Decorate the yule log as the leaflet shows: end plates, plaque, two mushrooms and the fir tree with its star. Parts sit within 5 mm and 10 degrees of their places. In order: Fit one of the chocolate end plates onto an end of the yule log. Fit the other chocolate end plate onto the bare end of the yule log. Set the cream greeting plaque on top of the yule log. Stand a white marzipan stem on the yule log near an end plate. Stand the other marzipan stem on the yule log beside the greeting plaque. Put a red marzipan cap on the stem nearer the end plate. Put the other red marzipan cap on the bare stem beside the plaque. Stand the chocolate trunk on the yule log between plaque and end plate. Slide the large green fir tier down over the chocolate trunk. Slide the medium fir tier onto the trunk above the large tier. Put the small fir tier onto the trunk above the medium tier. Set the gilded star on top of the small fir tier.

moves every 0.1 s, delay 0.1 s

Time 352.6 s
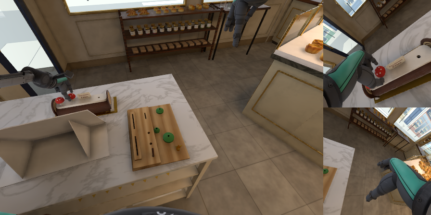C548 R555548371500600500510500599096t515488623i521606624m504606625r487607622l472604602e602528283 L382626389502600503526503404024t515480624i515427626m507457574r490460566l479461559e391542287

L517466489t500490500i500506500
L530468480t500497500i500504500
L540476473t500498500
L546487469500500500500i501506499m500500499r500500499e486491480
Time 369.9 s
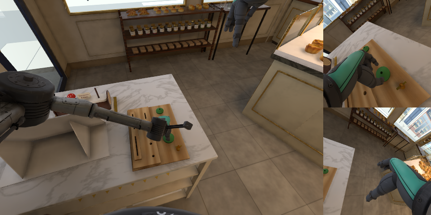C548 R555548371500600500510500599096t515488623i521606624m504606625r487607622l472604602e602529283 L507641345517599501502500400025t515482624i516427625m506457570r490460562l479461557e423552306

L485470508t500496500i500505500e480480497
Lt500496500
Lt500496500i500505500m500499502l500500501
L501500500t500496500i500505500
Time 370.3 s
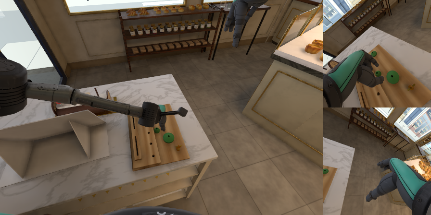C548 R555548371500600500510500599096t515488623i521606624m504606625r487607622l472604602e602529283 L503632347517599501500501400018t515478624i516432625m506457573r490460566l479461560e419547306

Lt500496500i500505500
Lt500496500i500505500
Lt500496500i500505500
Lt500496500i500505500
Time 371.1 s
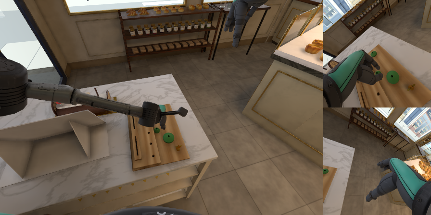C548 R555548371500600500510500599096t515488623i521606624m504606625r487607622l472604602e602529283 L503632347517599500500500400004t515469624i516444626m506456574r490460566l479461560e419547306

Lt499495500
Lt500497500i500502500
L504500497t500504500i499490500
L511502493t500511500i498483500
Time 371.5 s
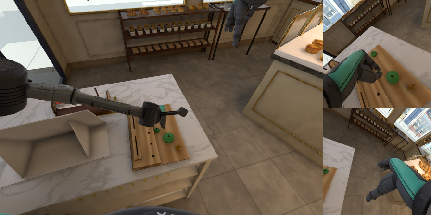C548 R555548371500600500510500599096t515488623i521606624m504606625r487607622l472604602e602529283 L503632347517599500500500400000t515464624i516448626m506456574r490460566l479461560e419547306

L515514491500499500500t500516500i498479500
L514530492500498500500t500518500i499480500
L508536494t500518500i500481500e517521500
L504531497t500515500i500485500e512516499
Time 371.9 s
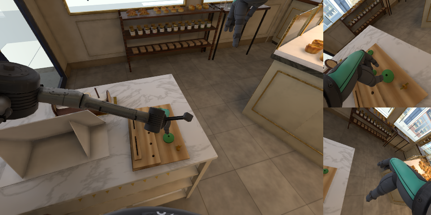C548 R555548371500600500510500599096t515488623i521606624m504606625r487607622l472604602e602528283 L508640344517599500502500400026t515481625i515425626m506456574r490460566l479461560e425554306

L501519500e507509499
hold
hold
hold
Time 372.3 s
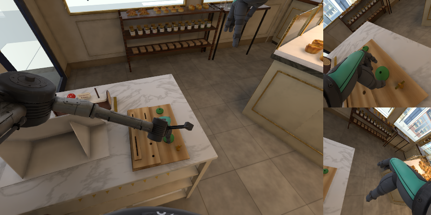C548 R555548371500600500510500599096t515488623i521606624m504606625r487607622l472604602e602529283 L508647344517599501502500400044t515494625i515413626m506456574r490460566l479461560e427557306

hold
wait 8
L499500499
hold
hold
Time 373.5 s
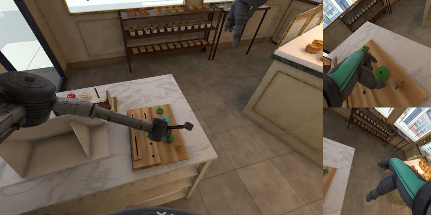C548 R555548371500600500510500599096t515488623i521606624m504606625r487607622l472604602e602529283 L508646343517599501502500400044t515494625i515413626m506456574r490460566l479461560e427556306

hold
L500506500500499500500
L501513501
L501515500
L501512500
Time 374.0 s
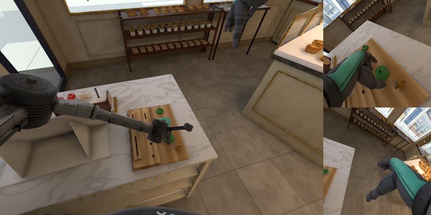C548 R555548371500600500510500599096t515488623i521606624m504606625r487607622l472604602e602529283 L508650344517599501503500400044t515494625i515413626m506456574r490460566l479461560e428559306

L500507499
L500503500
hold
hold
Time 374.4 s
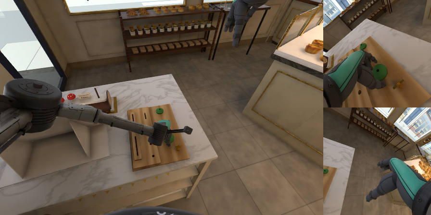C548 R555548371500600500510500599096t515488623i521606624m504606625r487607622l472604602e602529283 L508652344517599501503500400044t515493625i515413626m506456574r490460566l479461560e429560305

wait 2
Lt500497500
Lt500495500i500501500
hold
Lt500496500
Lt500496500i500502500
L500501500
Lt500497500
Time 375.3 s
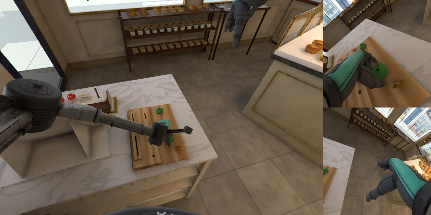C548 R555548371500600500510500599096t515488623i521606624m504606625r487607622l472604602e602529283 L508652344517599501503500400038t515489624i515415626m506456574r490460566l479461560e429560305

Lt500497500i500502500
Lt500497500i500502499
Lt500497500
Lt500496500i500503500
L499501500500500500500i500505500
Lt500496500i500505500
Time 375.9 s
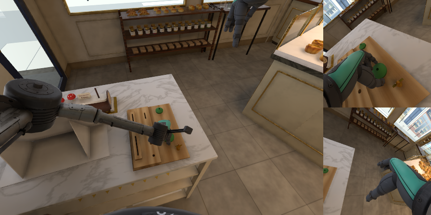C547 R555548371500600500510500599096t515488623i521606624m504606625r487607622l472604602e602529283 L508652343517599500503500400034t515486625i515419626m506456574r490460566l479461560e429560305

Lt500496500i500505500
Lt499499500i500502500
Lt500497500i501504500m500500498r500500498l500499498
L500499500m500500497r500500497l501500497
L500490500t500495499i500505499m500500497l501500497
L499478501m500500497r500500497l501500498e494485504
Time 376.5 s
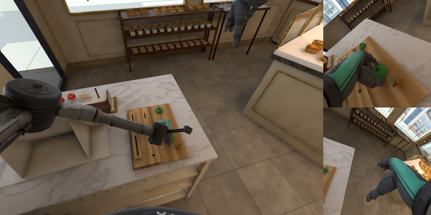C548 R555548371500600500510500599096t515488623i521606624m504606625r487607622l472604602e602529283 L508651343517599500503500400032t515486625i515422625m506456572r490460563l479461557e428560305

L495464503500501500500m500500497r500499498l500499498e486476504
L490456505500502500500e479472502
L482452510500502500500i501504500m500500498r500499499e472470498
L475454514500502500500e470469495
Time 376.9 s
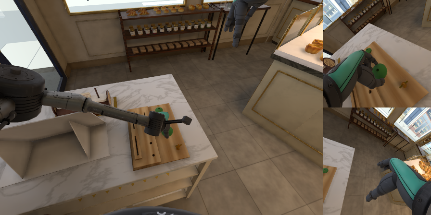C548 R555548371500600500510500599096t515488623i521606624m504606625r487607622l472604602e602529283 L504635346517599501501500400032t515485624i515422625m506456569r490459561l479460555e421549306

L468460518499502500500e466472490
L463466520499503500500e465474486
L459471522e466479483
L457475524500502500500e469480482
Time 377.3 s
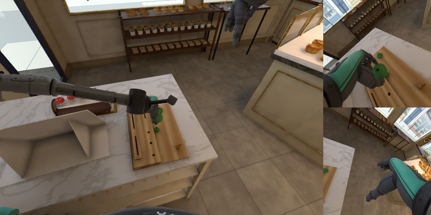C548 R555548371500600500510500599096t515488623i521606624m504606625r487607622l472604602e602528283 L490620353517599500498500400031t515485624i515422625m506456568r490459561l479460555e407539301

L455480525500502500500
L454483526500503500500
L453486526
L453489526499502500500
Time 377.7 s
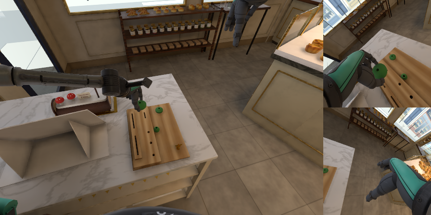C548 R555548371500600500510500599096t515488623i521606624m504606625r487607622l472604602e602528283 L472613363517599499494500400031t515485624i515422625m506456568r490459561l479460555e397534293

L453491527500502501500e486493487
L452492527500503501500e488494489
L452493528e491496491
L452496527500502500500e494499494
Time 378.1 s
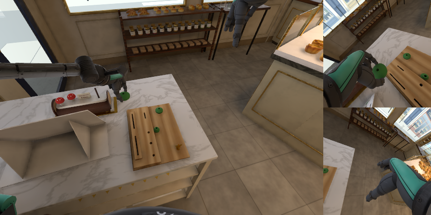C548 R554548371500600500510500599096t515488623i521606624m504606625r487607622l472604602e602529283 L452610374516599498491500400031t515485624i515422625m506456568r490459561l479460555e392532288

L452497527501502500500e496501497
L451498527501503500500e498502499
L451500527500503501500
L452500527
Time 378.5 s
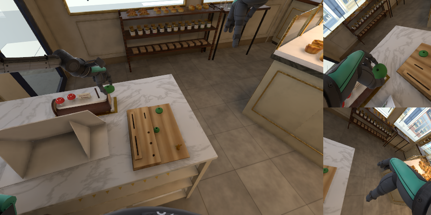C548 R555548371500600500510500599096t515488623i521606624m504606625r487607622l472604602e602529283 L432609385517599498488500401031t515485624i515422625m506456568r490459561l479460555e391533288

L455505526500502501500t501495500
L458510524501503500500
L470516517
L483518509
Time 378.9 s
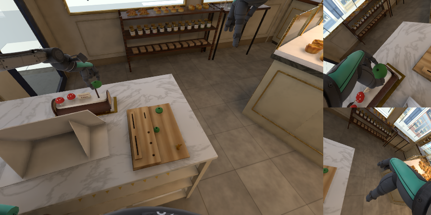C548 R555548371500600500510500599096t515488623i521606624m504606625r487607622l472604602e602528283 L416613394517599498485500401031t516485624i515422625m506456568r490459561l479460555e395540291

L495512503
L499504501500500501500
hold
hold
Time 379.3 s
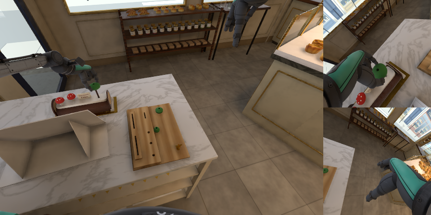C548 R555548371500600500510500599096t515488623i521606624m504606625r487607622l472604602e602528283 L415616395516599497485500401031t516485624i515422625m506456568r490459561l479460555e397543293

hold
hold
L499500499
L499501498
L499501498499500500500
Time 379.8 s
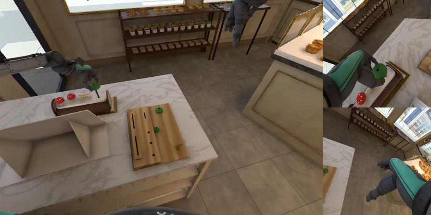C548 R555548371500600500510500599096t515488623i521606624m504606625r487607622l472604602e602528283 L414616395516599498485500401031t516485624i515422625m506456568r490459561l479460555e397542292

L500500499
hold
L500500500
L500501500
L500502500
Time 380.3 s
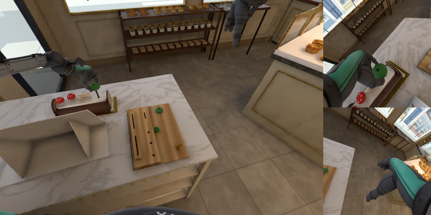C548 R555548371500600500510500599096t515488623i521606624m504606625r487607622l472604602e602528283 L414617394516599497485499401031t516485624i515422625m506456568r490459561l479460555e397543293

L500502500
L500503500
L500503500
L500503500
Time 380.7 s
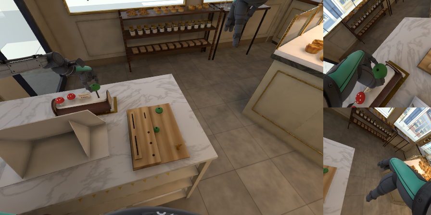C548 R555548371500600500510500599096t515488623i521606624m504606625r487607622l472604602e602528283 L414618394516599497485499401031t516485624i515422625m506456568r490459561l479460555e398544293

L500502500
L500502499
hold
hold
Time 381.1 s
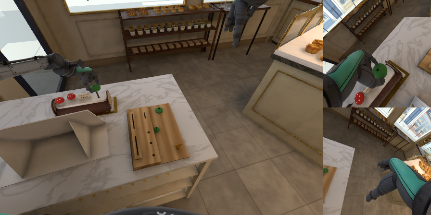C548 R555548371500600500510500599096t515488623i521606624m504606625r487607622l472604602e602528283 L414619394516599497485499401031t516485624i515422625m506456568r490459561l479460555e398544293

L500500500
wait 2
L500507500
L500515500
L500521499
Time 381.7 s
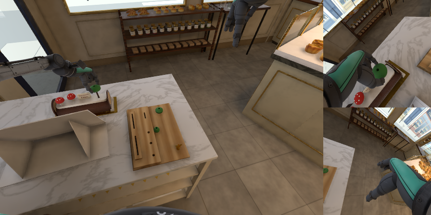C548 R555548371500600500510500599096t515488623i521606624m504606625r487607622l472604602e602528283 L414621394516599497485499401031t516485624i515422625m506456568r490459561l479460555e399546294

L500520500501500499500
L499519500
L500517500
L501513500
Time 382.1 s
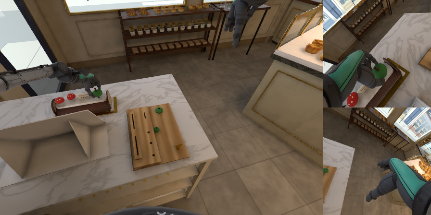C548 R555548371500600500510500599096t515488623i521606624m504606625r487607622l472604602e602528283 L414629394517598497485500401031t516485624i515422625m506456568r490459561l479460555e401551294

L500510500
L500507500
L500505500
L499502500
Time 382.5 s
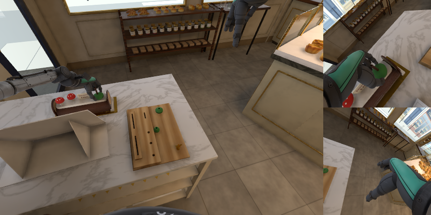C548 R555548371500600500510500599096t515488623i521606624m504606625r487607622l472604602e602528283 L414634394517599497485500401031t516485624i515422625m506456568r490459561l479460555e403553295

hold
hold
hold
Lt501498500i500502500
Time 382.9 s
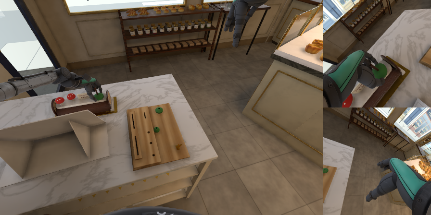C548 R555548371500600500510500599096t515488623i521606624m504606625r487607622l472604602e602528283 L414634394517599497485500401031t516485624i515422625m506456568r490459561l479460555e403553295

Lt500501500i500501500
Li500499500
Lt500502500i500498500
Lt500502500i500497500
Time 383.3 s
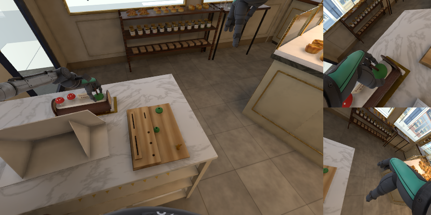C548 R555548371500600500510500599096t515488623i521606624m504606625r487607622l472604602e602528283 L414634394517599497485500401034t516487624i515420625m506456568r490459561l479460555e403553295

Lt500503500i500497500
Lt500505500i500495500m500500502r500500502l500500502
Lt499504500m500500504
Li500497500m500500505
Lr500500502l500500502
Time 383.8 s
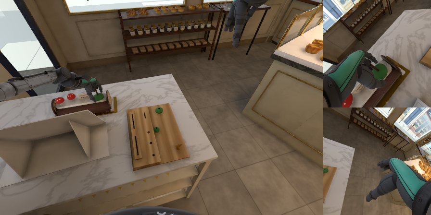C548 R555548371500600500510500599096t515488623i521606624m504606625r487607622l472604602e602528283 L414634394517599497485500401041t515492624i515415625m506456572r490459563l478460557e403553295

Lm500500502
Lr500500502
L500494500m500500501l500501501e498493500
L500484499r500501501e492486497
L500470500e488478496
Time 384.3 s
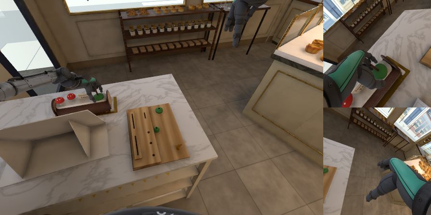C548 R555548371500600500510500599096t515488623i521606624m504606625r487607622l472604602e602528283 L414632394517599497485500401042t515492624i515415625m506456574r490459565l478461559e402551295

L500458499r500501501
L507454499500499500500t500496500i500504500
L521458496500497500500
L536471495500496500500t500499500i500502500l501500500
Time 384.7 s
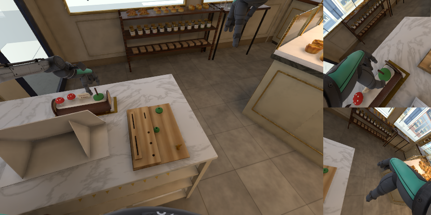C548 R555548371500600500510500599096t515488623i521606624m504606625r487607622l472604602e602529283 L416617394517599498486500401039t515491624i515416625m506456574r490460566l478461559e396540292

L548484494500495500500t500496500i500504500m500500498r500500498l501500499
L554495494499494500500t500501500i500501500m500501500r499500500l501500500e509482508
L556499494500493500500t500497500i500505500m500500499r500500499l500500499e514483513
L555501494500494500500t501500500i500499500m500500501r500500501l500500501e517488514
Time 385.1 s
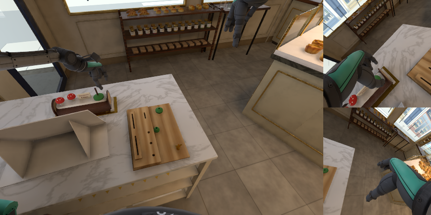C548 R555548371500600500510500599096t515488623i521606624m504606625r487607622l472604602e602529283 L435611392516599499493500400035t515488624i515420625m506457573r490460565l479461559e399533295

L555503493500494500500t500499500e517497514
L555506493500494500500
L555508493500494499500
L555510494500494499500
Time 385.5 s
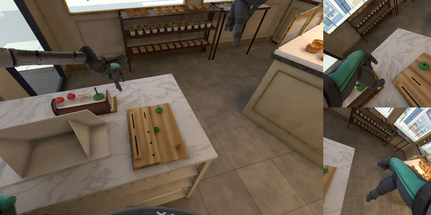C548 R555548371500600500510500599096t515488623i521606624m504606625r487607622l472604602e602528283 L457612390516599501501500400035t515488624i515419625m506456574r490460566l479461560e407532300

L554514495500493500500
L552518495500493500500e536508517
L550522495501494500500
L545528495501494500500
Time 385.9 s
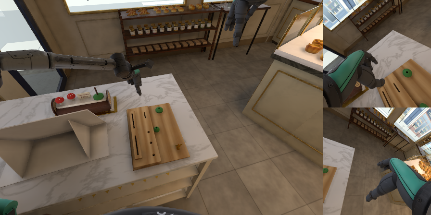C548 R554548371500600500510500599096t515488623i521606624m504606625r487607622l472604602e602528283 L479618388517599502510500401035t515488624i515419625m506456574r490460566l479461560e420536307

L541536495500494500500
L533541496500494500500
L525544497501495500500e537528503
L515541499501495500500
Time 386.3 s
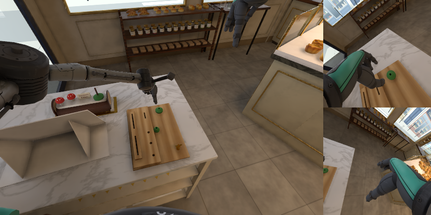C548 R555548371500600500510500599096t515488623i521606624m504606625r487607622l472604602e602528283 L494633386516599503518500402035t515488624i515419625m506456574r490460566l479461560e436547310

L508533500501496500500
L503521500
L500509499
hold
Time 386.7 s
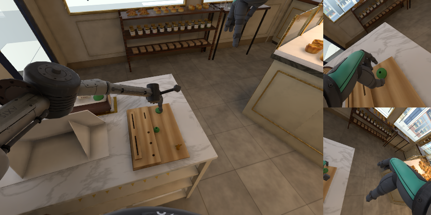C548 R554548371500600500510500599096t515488623i521606624m504606625r487607622l472604602e602528283 L497646386516599504523500403035t515488624i515419625m506456574r490460566l479461560e442554309

L499500500
L500500500
hold
hold
L498502502499499500500
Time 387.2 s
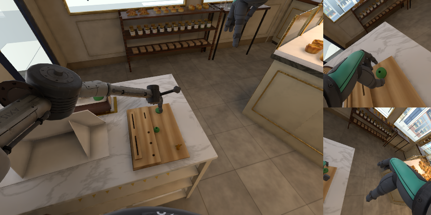C548 R555548371500600500510500599096t515488623i521606624m504606625r487607622l472604602e602529283 L497646386516599504523500403035t515488624i515419625m506456574r490460566l479461560e442554309

L496505503
L497510502500499499500
L498512501
L500512500
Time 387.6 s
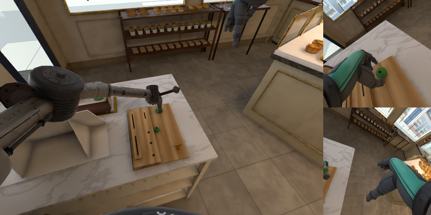C548 R555548371500600500510500599096t515488623i521606624m504606625r487607622l472604602e602529283 L496649387517599504524500403035t515488624i515419625m506456574r490460566l479461560e443557309

L500509500
L501506500
hold
hold
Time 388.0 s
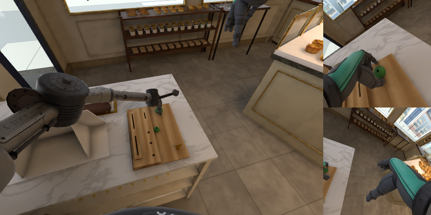C548 R555548371500600500510500599096t515488623i521606624m504606625r487607622l472604602e602529283 L496652387517599504524500403035t515488624i515419625m506456574r490460566l479461560e445559308

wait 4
Lt500498500i500503500
Lt500495500i500505500
Li500505500
Lt500496500i500505500
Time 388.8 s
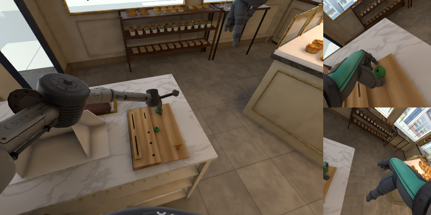C548 R555548371500600500510500599096t515488623i521606624m504606625r487607622l472604602e602529283 L496652387517599504524500403031t515485625i515422625m506456574r490460566l479461560e445559308

Lt500496500i500505500
Lt500496500i500505500
Lt500496500i500505500
Lt500496500i500505500
